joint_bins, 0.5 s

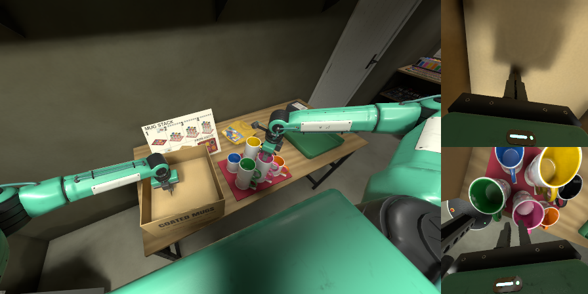R joints 100 75 -120 122 -99 71 10, 447 -391 249, 1 0 -100, 60 -80 0, 17. L joints 72 26 -103 97 70 -72 71, 527 73 118, 0 0 -100, -8 -100 0, 2. Torso joints 809. Base. Head -22 48. Camera 128 -32 798, 62 -25 -75, -37 -93 0

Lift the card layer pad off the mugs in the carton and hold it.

128 128 128 128 128 128 128 39 150 134 140 148 150 106 133 0 128 128 128 128 128 128
